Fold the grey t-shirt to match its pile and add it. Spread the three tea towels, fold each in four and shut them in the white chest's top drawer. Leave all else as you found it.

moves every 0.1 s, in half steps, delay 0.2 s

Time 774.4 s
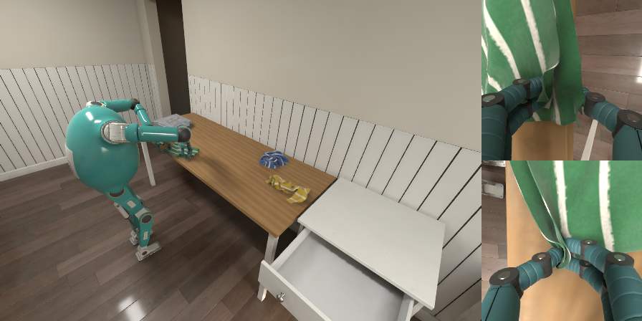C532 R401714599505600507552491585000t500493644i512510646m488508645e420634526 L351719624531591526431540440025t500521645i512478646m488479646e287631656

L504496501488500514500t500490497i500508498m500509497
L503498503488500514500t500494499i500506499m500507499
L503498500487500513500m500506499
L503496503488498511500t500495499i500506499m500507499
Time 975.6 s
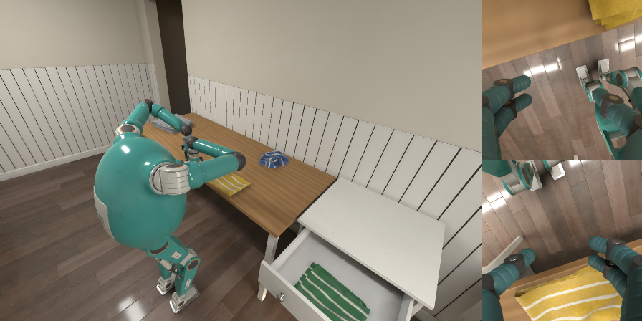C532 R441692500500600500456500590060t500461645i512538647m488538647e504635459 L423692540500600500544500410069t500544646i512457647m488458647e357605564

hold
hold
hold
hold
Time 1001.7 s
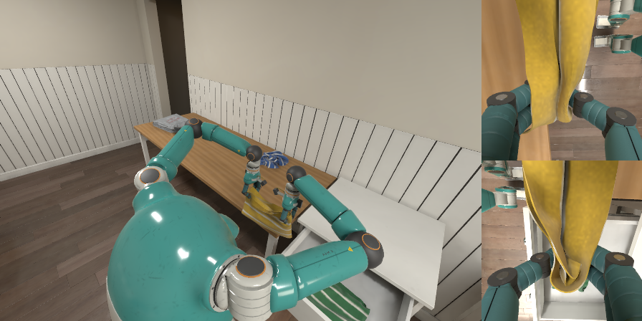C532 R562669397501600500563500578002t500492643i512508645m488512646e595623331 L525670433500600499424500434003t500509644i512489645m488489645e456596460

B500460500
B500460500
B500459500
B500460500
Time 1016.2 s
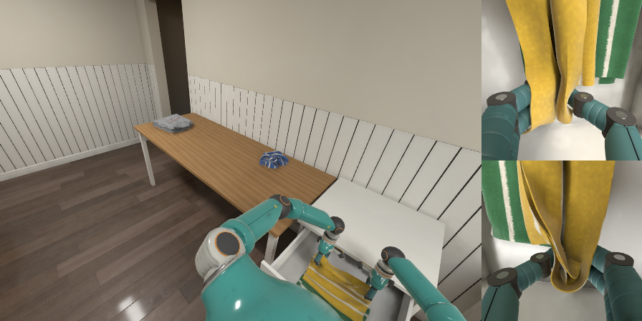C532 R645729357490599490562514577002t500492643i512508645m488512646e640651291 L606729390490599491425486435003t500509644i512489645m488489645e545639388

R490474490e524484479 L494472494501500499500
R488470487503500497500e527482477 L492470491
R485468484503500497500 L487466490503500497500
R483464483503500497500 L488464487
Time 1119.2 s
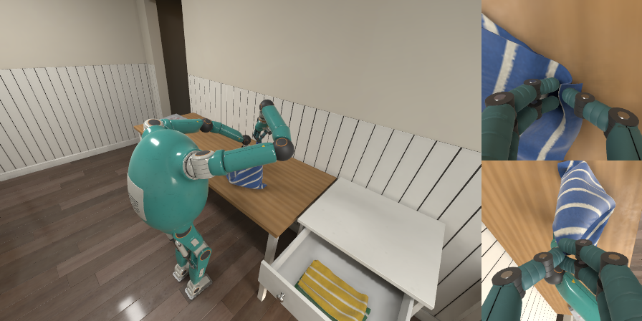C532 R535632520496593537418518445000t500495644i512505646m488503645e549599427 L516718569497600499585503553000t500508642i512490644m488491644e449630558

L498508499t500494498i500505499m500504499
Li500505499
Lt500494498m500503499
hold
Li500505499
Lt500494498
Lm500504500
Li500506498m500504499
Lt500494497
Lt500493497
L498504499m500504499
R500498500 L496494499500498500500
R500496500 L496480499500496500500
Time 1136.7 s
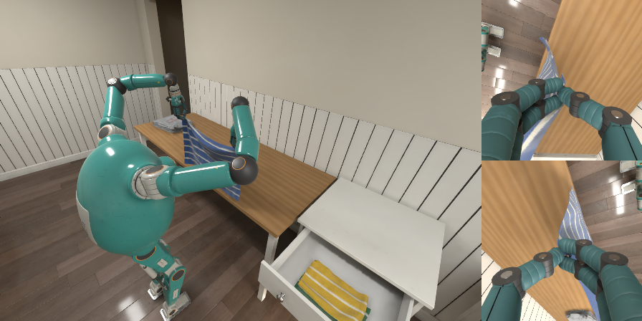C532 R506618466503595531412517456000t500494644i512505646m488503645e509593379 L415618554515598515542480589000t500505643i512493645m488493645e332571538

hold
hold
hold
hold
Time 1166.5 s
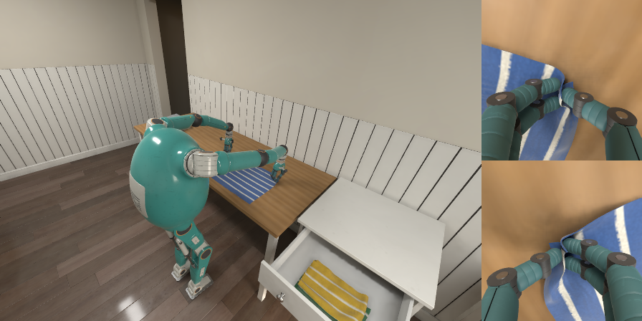C532 R574715537499600499412499453000t500492643i512509645m488509645e537638474 L484716622499600499546501589000t500508643i512490644m488492644e426629584

R483458483501496499500 L482458482501506499500i500505498m500506498
R478460477501494499500 L479460479501506499500t500492497
R473464473501492499500 L475462474501506499500
R470470470501492499500 L470468470501506499500
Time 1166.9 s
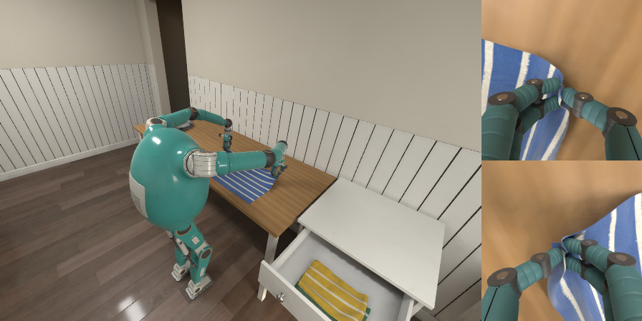C532 R571705534501600501413501450000t500493643i512509645m488509645e544633463 L480706619501600501549499587000t500508643i512491645m488493645e417618588

R470472467503492497500e522474448 L469470469503508497500i500506498
R469476466503492497500 L468474467503508497500
R466478466503490497500 L468476467503508497500m500507498
R465484464501490499500 L465484464501510499500
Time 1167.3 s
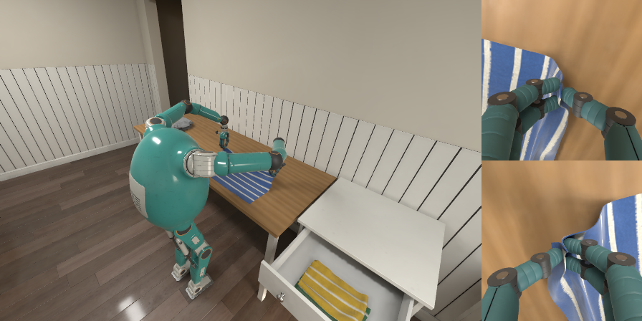C532 R565698527503600503417504445000t500493643i512509645m488509645e549627451 L474698613503600503554496584000t500508643i512491645m488492645e406608591

R465484464503490497500 L466484463503510497500
R463488463503490497500 L463488463503510497500t500491496m500507497
R465492462503490497500 L463492463503510497500i500506498
R463498460501490496500 L462498462504510499500
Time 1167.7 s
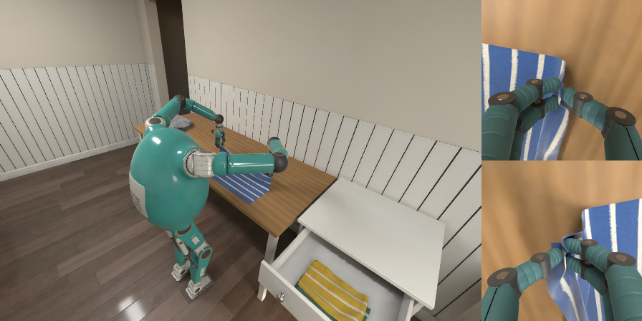C532 R559694521505600505420508440000t500493643i512509645m488509645e551625443 L468694606505600505559493581000t500508644i512491645m488493646e398603591

R462502462501490496500 L462502462506510497500m500507497e466480497
R463504463501488496500 L462504462504510496500
R465506462503488497500 L463506463503510497500
R465510462503490497500 L463510463504510499500
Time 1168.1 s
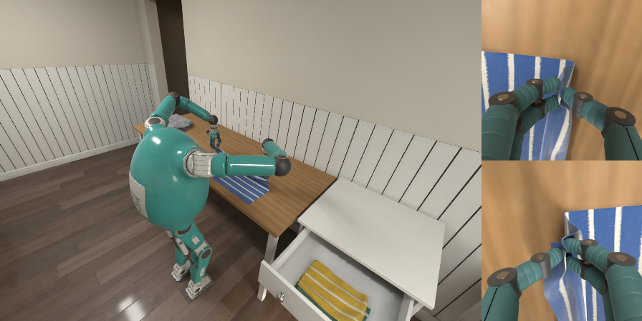C532 R551693512508599508426512434000t500493643i512509645m488509645e552623433 L460693598508599508564489576000t500508644i512491645m488493645e389599591

R463516463501492496500e499494467 L463514463504508499500
R465520464501490496500e499496473 L465520464504508499500
R469524466501490496500 L466526466504510499500
R470532467501492496500 L468532470504508499500
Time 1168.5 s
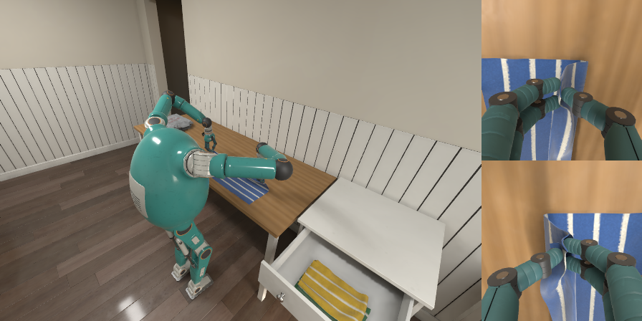C532 R542695503511599511432516428000t500493643i512509645m488509645e552622424 L451695589512599511570484570000t500508644i512491645m488493645e381597590

R472536472503492497500 L472534472504506499500
R476540476501494499500 L476540476503506500500
R480544480500494497500 L480544480503506500500e506520506
R486544486500496497500 L486544486501504499500i500506498m500508497e508520506
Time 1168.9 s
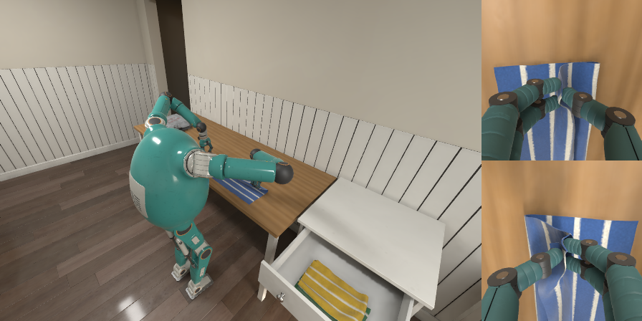C532 R536702497513598514437519424000t500493643i512509645m488509645e551625419 L444702583513598514573481565000t500507643i512492645m488493645e378601591

R490540490501498499500 L492540491501502499500
R494532494 L494532494500502500500
R499524496500498500500 L497524497
R501512499 L499514499t500492497
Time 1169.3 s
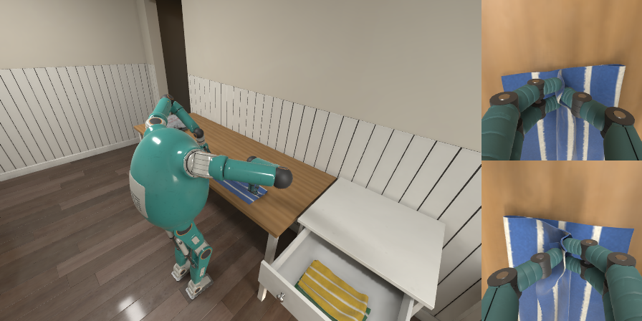C532 R533711494514598515439521423000t500493643i512509645m488509645e551629419 L442711580514598514575480563000t500507643i512492645m488493645e380606592

R500504500
hold
Lt500491496i500506497
hold
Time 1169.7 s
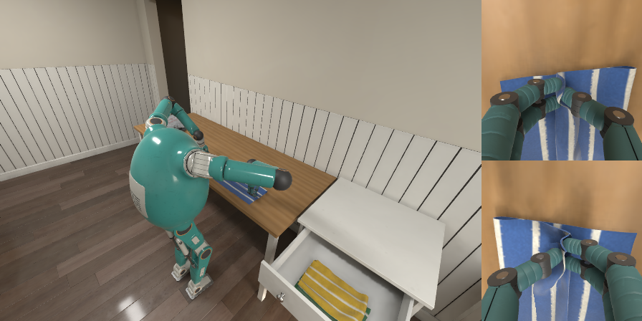C532 R533713493514598515440520423000t500493643i512509645m488509645e551630419 L441713579515598514575480563000t500507644i512492645m488493646e380607593

Li500507497
R500498500
hold
R500498500
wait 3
R503500503 L503500503
R506498506499500501500 L506500506
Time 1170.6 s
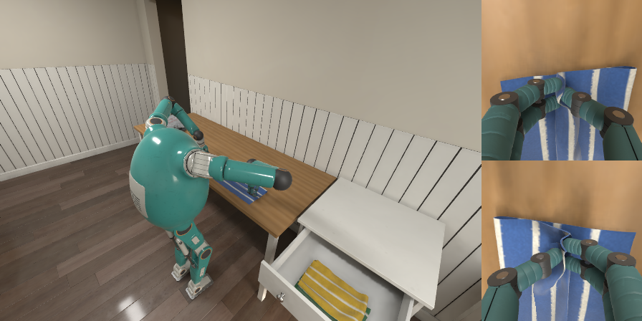C532 R533713493514598515440520423000t500493643i512509645m488509645e551630419 L441713579515598514575480563000t500507644i512492645m488493646e380607593

R504498507 L507500507500500503500
R504500507497500503500 L506500506
R504500507 L506498506497500503500
R504498507497500500500 L506498506
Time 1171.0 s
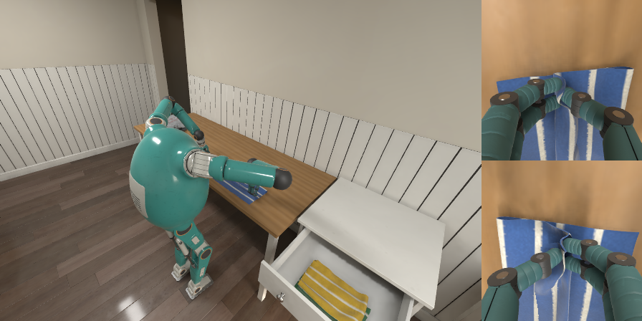C532 R533713494514598514440520423000t500493643i512509645m488509645e551630419 L442713580514598514575480563000t500507644i512492645m488493646e381606593

hold
L501500501
hold
hold
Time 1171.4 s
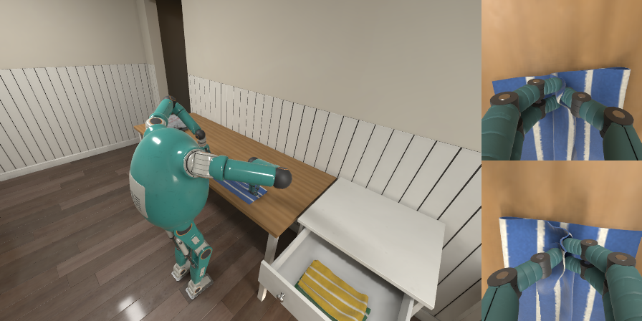C532 R534713495513598512440518422000t500493643i512509645m488509645e551630421 L443713581512598513576482563000t500506644i512492645m488493646e382606593

hold
hold
L500498500
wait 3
R500500500500502503500 L499500499t500492497i500506498
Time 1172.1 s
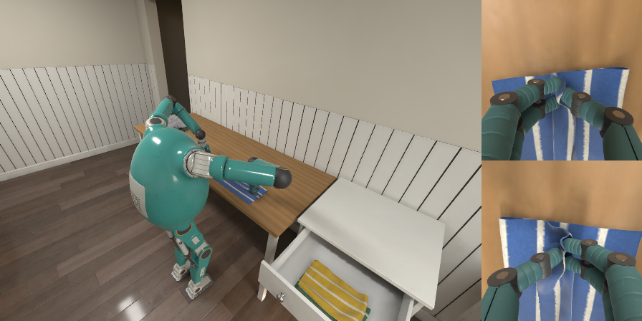C532 R534713495513598512440518422000t500493643i512509645m488509645e551630421 L443713581513598513576482563000t500506644i512492645m488493646e382606593

Rt500507497 L499500499499498501500t500499499i500501499m500502499
R500500500497502503500t500504499i500497499m500497499 L499498499497498503500t500505501i500497501m500496500
R499500499496502504500t500496501i500503501m500503501 L499498499496498504500t500508502i500495501m500494501
R499500499496502504500t500491503i500507502m500507502 L499500499496498504500t500512502i500491501m500490501
R499500499497502503500t500490503i500507502m500508502 L499500499496498504500t500507501i500494501m500494501
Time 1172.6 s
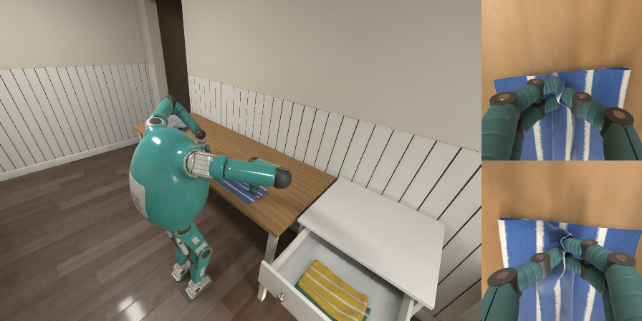C532 R534713495511599511438515423000t500492643i512509645m488509645e551630422 L443712581511599512575484564001t500509644i512491646m488491646e383606593

R497498497499504504500t500490502i500508501m500508501 L499500499497498503500t500507500i500493500m500493500
R497498497499504504500t500495500i500504500m500504500 L497500497497498503500t500503500i500496500m500496500
R499500499497502503500t500495500i500505500m500504500 L497500497497498503500t500504500i500495500m500495500
Rm500503500 Li500497500
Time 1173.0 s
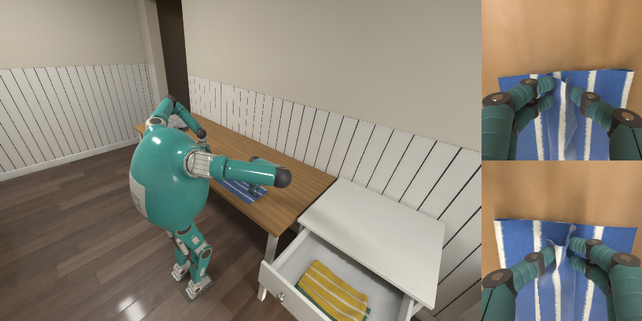C532 R534712495508599509436512424019t500481646i512517647m488517647e551630422 L443712581508599509575488566019t500519645i512483646m488483647e383605592

R500500500499500501500t500498500
hold
hold
hold
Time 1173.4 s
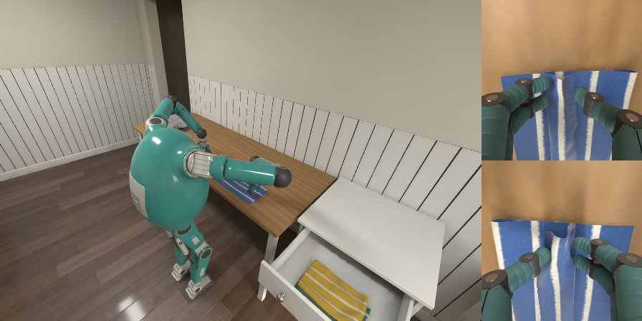C532 R533712495507599508436510424025t500478646i512521647m488520647e551630422 L442712580507599508574489566025t500522646i512479646m488479647e384605593

R500492500499502501500 L501492499497498503500
R499484501t500499500i500501500m500501500 L503482500t500501500i500499500m500499500
R500476503497502503500 L506476500494496503500e501480496
R499474504496504504500 L506474497494494503500
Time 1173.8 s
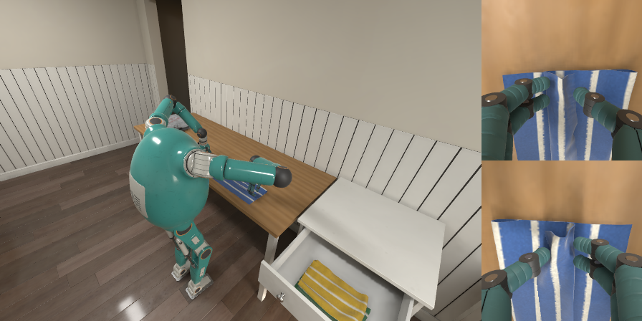C532 R533711495506600507435509425026t500478646i512521647m488521647e551629422 L442710580506600507574491567026t500522646i512479646m488479647e384604592

R497478508496504504500 L509480497494496503500
R496488510496504504500 L511486497496498504500
R496492516 L516490496496498504500
R494492520497502503500i500499500 L520492494m500501500
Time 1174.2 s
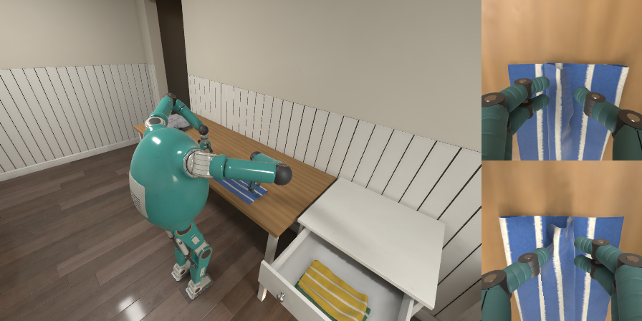C532 R533706496503600504433505426028t500477646i512522647m488522647e552627424 L444706580503600503572495569028t500523646i512478647m488478647e385601592

R491494523 L525494494499498501500
R493494527499502501500 L527494493497498503500
R491496531499502501500 L533494493
R491496534497502503500t500501500m500499500 L537496492499498501500t500499500i500501500
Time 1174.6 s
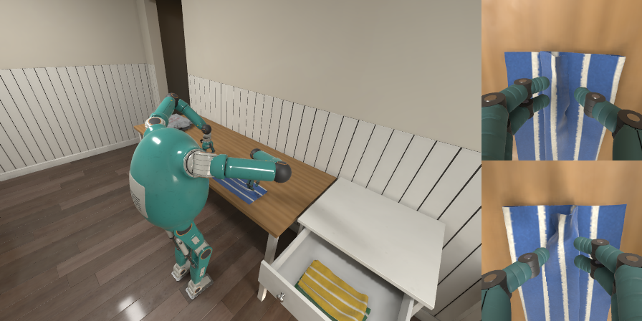C532 R531705501502600502432503427027t500477646i512521647m488522647e552628430 L449705579501600501571498571027t500523646i512478647m488479647e390601592

R488498534 L534498492
R490498532499502501500 L531500492499498501500
R493498527 L527500493
R494500520 L520500494499498501500
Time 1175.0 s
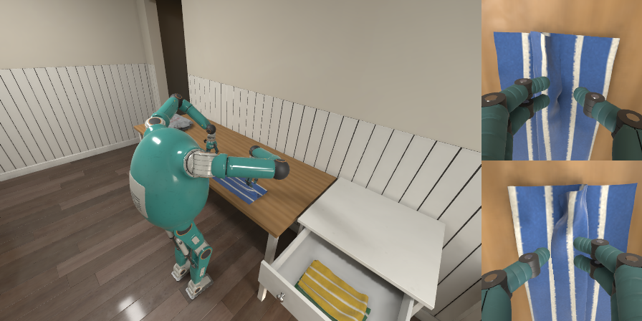C532 R529704507501600500431501428026t500478646i512521647m488521647e551629436 L456704577500600501570499571026t500522646i512479646m488479647e395602591

R496500510 L511500497
hold
hold
hold
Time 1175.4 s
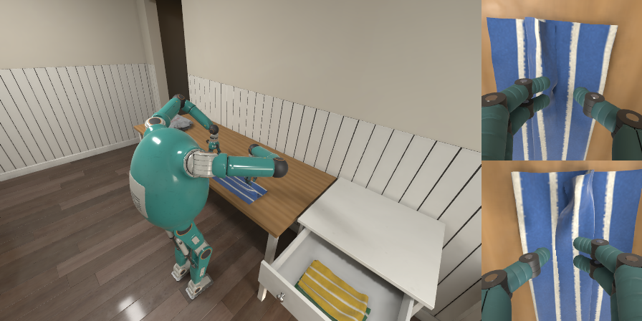C532 R528704511500600500430500428026t500478646i512521647m488521647e551630440 L459704576499600500569501572026t500522645i512479646m488479647e400603591

R503508506t500503499i500498499m500498499 L499506501
R507514513500500503500t500506498i500495499m500496499 L500512503m500501500
R507516516t500501500i500499500m500499500 L500516503497502500500
R507514516499500501500t500503499i500497499m500497499 L500516503t500499500e506504500
R506514514499500501500t500501501i500498501m500498501 L500514503i500501500
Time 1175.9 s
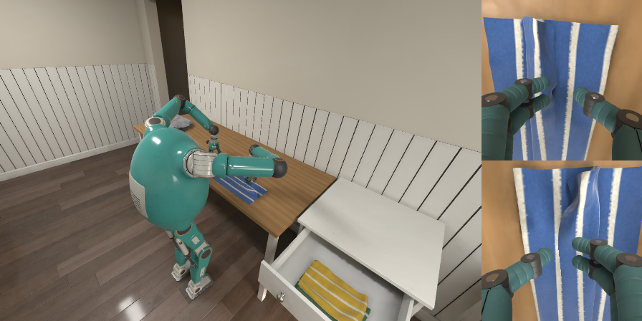C532 R529706512499600500430499428020t500482644i512519646m488519646e551631442 L459706576499600500569501572026t500522645i512479646m488479647e400604591

R506514514499500501500t500501500i500499500m500499500 L501512504
Rt500506498i500495499m500496499 L500510503
R500504503t500500501i500499500m500499500
Rt500504499i500496499m500496499
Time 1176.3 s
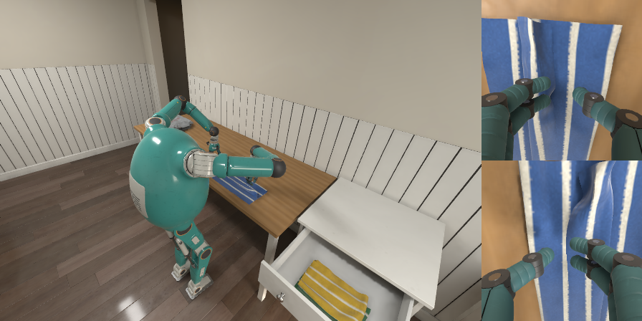C532 R530709516498600499430498428016t500484644i512516646m488517646e550633445 L459709577499600498570502572024t500521645i512480646m488480647e401605591

R500500500t500498502i500500501m500500501
Rt500502500i500498500m500499500
R501508501t500500501i500500501 L500508500
R500516500t500499500i500501500m500500501 L499516499
R500520500 L499520499
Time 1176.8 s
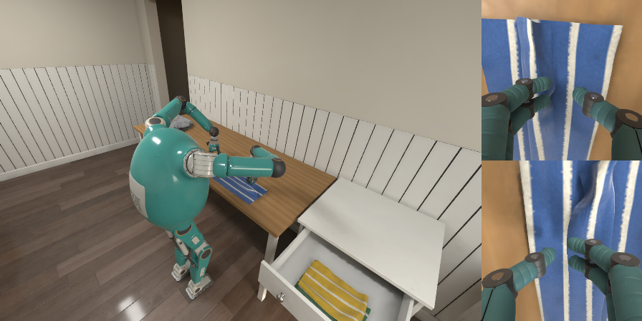C532 R530710516498600499430498428012t500486645i512514646m488515646e550633445 L459710577499600499570501571024t500521645i512480646m488480647e401606591

R500518500i500501500e499502504 L501518499501498501500
R500518500 L500520500
R500516500 L500518500500500500500
R500512500 L500512500
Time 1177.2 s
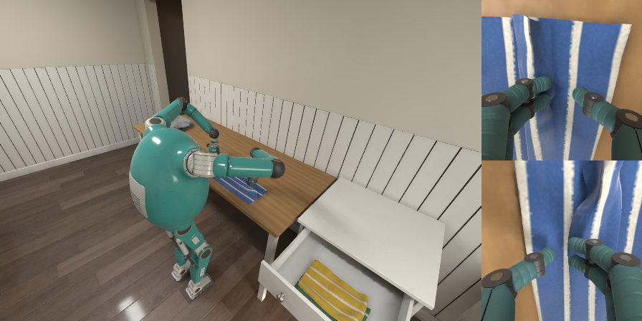C532 R530713516498600499430498428014t500484645i512515646m488515647e549635446 L459713577499600499569502572024t500521645i512480646m488480647e403607591

hold
hold
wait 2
R500504500 L500502500
R500506500 L500504500
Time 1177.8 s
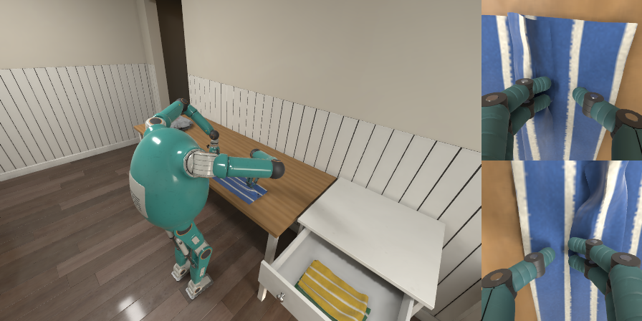C532 R530715516498600499430498428014t500484645i512515646m488515647e549636446 L459715577499600499570502572024t500521645i512480646m488480647e404609591

L500506500
R500504500 L500506500
R499506499 L500506500
R499506499 L500504500
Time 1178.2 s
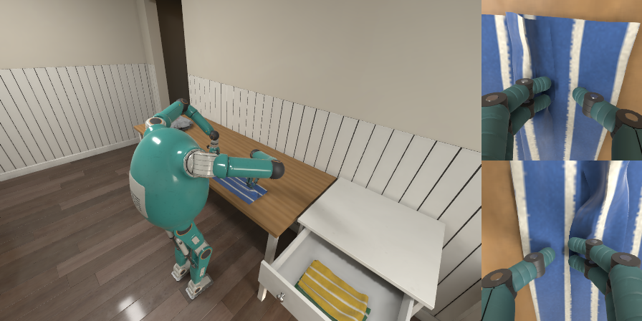C532 R530716516498600499430498428014t500484645i512515646m488515647e549636446 L459716577499600499570502572024t500521645i512480646m488480647e404610591

R500504500 L499504501
R500506500499500499500 L499504501
Rm500501500
hold
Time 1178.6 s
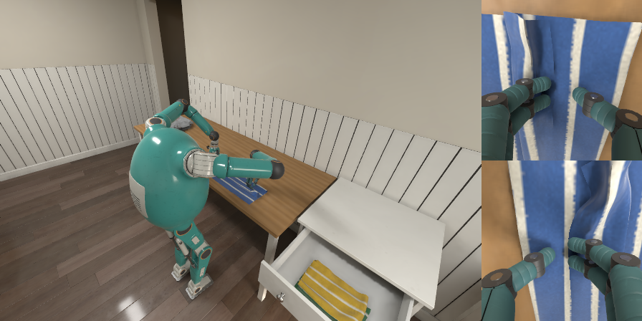C532 R530717516499600499430498428013t500484645i512515646m488514647e549636446 L459717577499600499570502572024t500521645i512480646m488480647e404610591

Ri500501501
hold
R501504499501500499500t500497500i500504501m500505501 L500502500t500502500i500497501m500498500
R500502497i500505501m500506501 L499504499t500503500m500497500
R496502496t500495500i500508501m500509501 Lt500505500i500494501m500495500
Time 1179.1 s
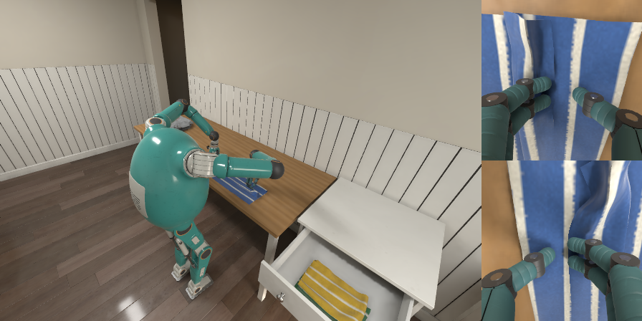C532 R530717516499600499430498428014t500483645i512515646m488515646e549636446 L459717577499600499569502572024t500521645i512480646m488480646e404610591

R496504496t500497500i500508501 L497502497t500505500m500494501
R497504494t500495501i500510501m500510501 L496502496t500506500i500491501m500492501
R497504494i500509501m500509501 L494504497t500505500i500491501m500493501
R494504494t500495500i500511500m500510500 L494504497t500506500i500490500m500492500
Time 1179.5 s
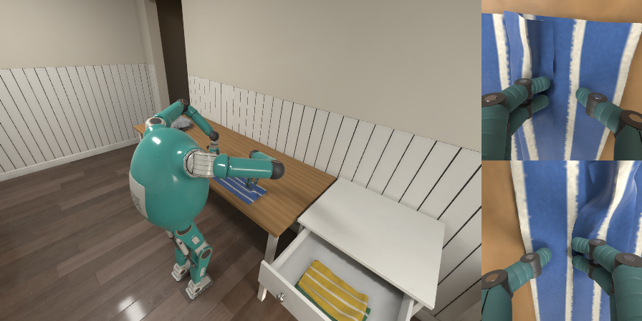C532 R530717515499600499430499428023t500480645i512519646m488520646e549636446 L459717576499600499569502572031t500526645i512478646m488477646e404610591

R494504494i500509501m500509501 L494504497t500502500i500491500m500493500
R497504494t500493500i500511501m500510501 L496504496t500501500i500490500m500492500
R497502494m500509501 L496504496i500492501m500493501
R496504496t500491500i500510501m500510501 L496504496t500503501i500492501m500492501
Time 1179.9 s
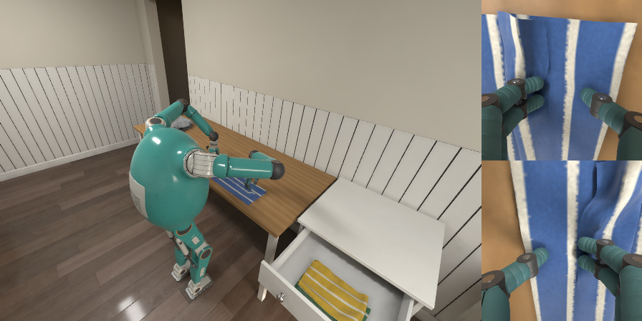C532 R529717514499600499430499428035t500475645i512527646m488527646e549636445 L458717576499600499570502572042t500530645i512470646m488471646e404610592

R496504496500500500500t500492500 L496504496t500504501m500493501
R497504494t500491500i500509500m500508500 L494504497t500506501i500492501m500491501
R497504494t500498500i500506500 L494504497t500506500
R497504494t500499500i500507500m500507500 L496504496t500508500i500493501m500492501
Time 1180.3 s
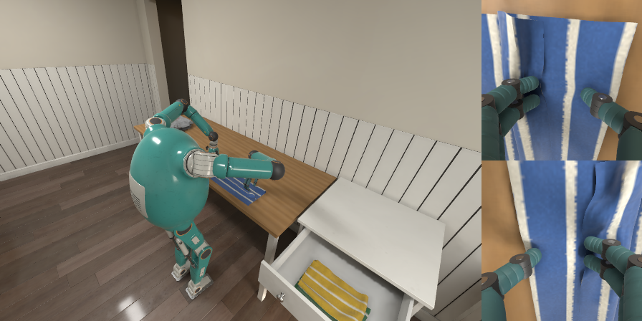C532 R528717514499600499430499428050t500467645i512534647m488534646e549636445 L458717575499600499570502572047t500531646i512466646m488467646e403610592

R494502494t500503500i500499500m500499500 L496504496t500507500
R494504494i500499500m500499500 L496504496t500508500i500493500m500493500
R497504494t500501500 L494504497t500504500i500495500
R499504496t500495500i500501501m500501501 L494504497t500501500i500494500m500494500
